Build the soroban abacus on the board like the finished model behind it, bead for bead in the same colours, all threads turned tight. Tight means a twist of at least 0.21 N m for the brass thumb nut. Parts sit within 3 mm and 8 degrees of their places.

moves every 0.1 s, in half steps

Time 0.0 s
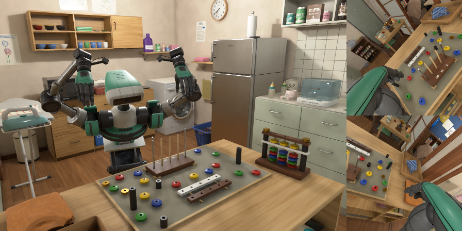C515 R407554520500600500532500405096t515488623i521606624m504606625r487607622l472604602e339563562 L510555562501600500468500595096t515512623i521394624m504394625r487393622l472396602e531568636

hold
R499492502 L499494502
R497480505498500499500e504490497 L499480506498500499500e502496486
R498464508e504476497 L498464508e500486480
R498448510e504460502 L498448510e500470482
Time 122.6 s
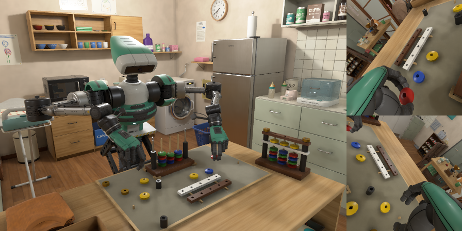C515 R463600452500600500592500460046t515516624i523577625m507577626r490541566l479539559e362557492 L546618510500600499490501600031t515476624i524431625m506430625r490460562l479460556e560562618

L454404508r500500497l500499498e499462502
L447402508
L443406510502502501500r500499497l500499498
L438408509502504501500
L433414510
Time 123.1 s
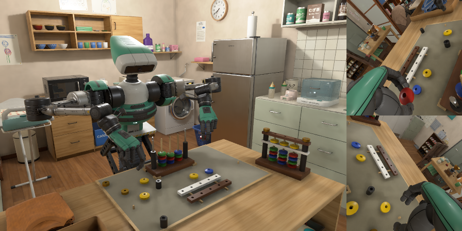C515 R462600452500600500592500460046t515516624i523577625m507577626r490541566l479539559e362556492 L533595512500600500492500600031t515476624i524431625m506430625r490459558l478459553e560554617

L422426512500504500500r500499498l500499498
L413438513
L405456514500504500500e491466471
L402476515t502486497r499499499
L416502513
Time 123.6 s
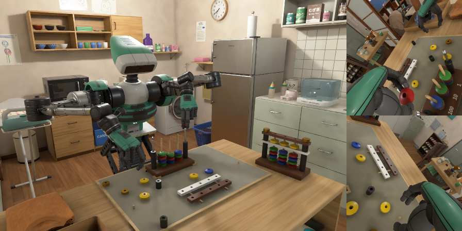C515 R462599452500600500592500460046t515516624i523577625m507577626r490541566l479539559e362556492 L510583516501600499495501600031t516476624i524431625m506430625r490458556l478458551e558546611

L438522509
L469534505
L489532502
L500520500
hold
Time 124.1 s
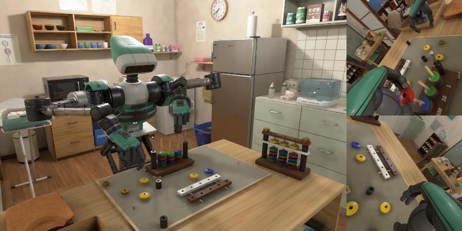C515 R463599451500600500592500460046t515516624i523577625m507577626r490541566l479539559e362556492 L504590517500600500495500600031t516476624i524431625m506430625r490458556l478458551e558547608

hold
hold
L499504502
L500508503
L500510503
L499510502
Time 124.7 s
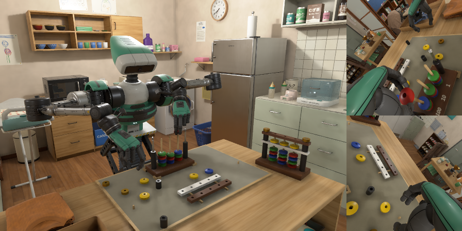C515 R462599451500600500592500460046t515516624i523577625m507577626r490541566l479539559e362556492 L504591517500600500495500600031t516476624i524431625m506430625r490458556l478458551e558548608

L500512500
L500516500
L500532500
L500550500e503514500
L500570500e502522497
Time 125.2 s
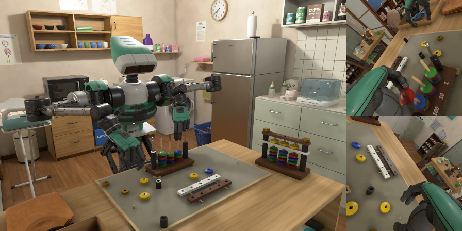C515 R462600452500600500592500460046t515516624i523577625m507577626r490541566l479539559e362557492 L504599517500600500495500600031t516476624i524431625m506430625r490458556l478458551e558551608

L500578500e504530498
L500568500t500486497m499507497r500499500e502528497
L502548501
L500522500
hold
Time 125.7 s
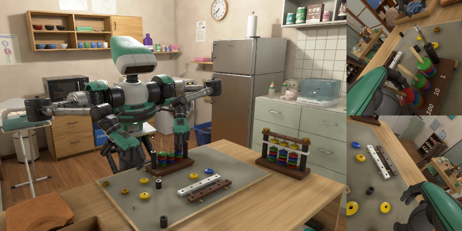C515 R462599451500600500592500460046t515516624i523577625m507577626r490541566l479539559e362557492 L504612517500600500495500600031t516477624i524431625m505431625r490457556l478458551e559556607

hold
hold
L500500500t500493498i500504499m500503499
L500502500t501500500i500501500m500501500
Lt500501500i500499500m500499500
Lt500501500i500498500m500498500
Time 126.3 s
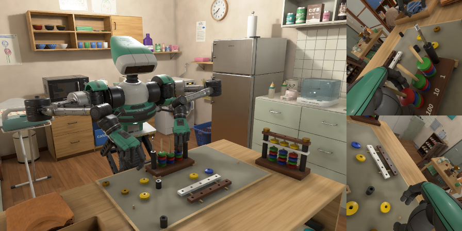C515 R462599451500600500592500460046t515516624i523577625m507577626r490541566l479539559e362557492 L504612517500600500495500600034t516479624i524430625m505430625r490457556l478458551e559556607

Lt500501500i500497500m500497500
L500496500t500502500i500497500m500497500
L500484500t500507500i500492500m500493500r500502503l501502502
L500466500t499506500r500503504l500501503
L500436503m501495500r500502506l501502506
